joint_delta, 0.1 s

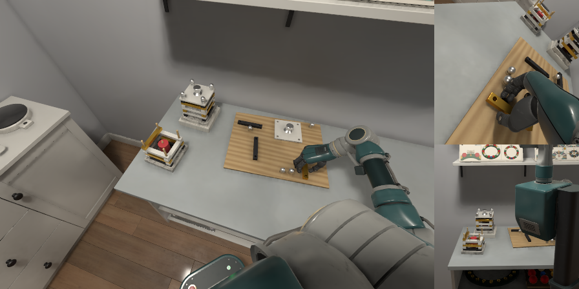R joints -26 44 40 82 85 -89 -89, 272 -510 25, -2 0 -100, 57 82 -1, 28, tips 15 25 124, 24 68 125, 6 68 125, -10 40 66, -21 39 60. Torso joints 760. Base. Head -26 54. Camera 116 -39 673, 53 -26 -81, -44 -90 0

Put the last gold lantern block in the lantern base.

R500500500501500500500490t501509500i498493500m498491500r500500500l500500500 B500500500
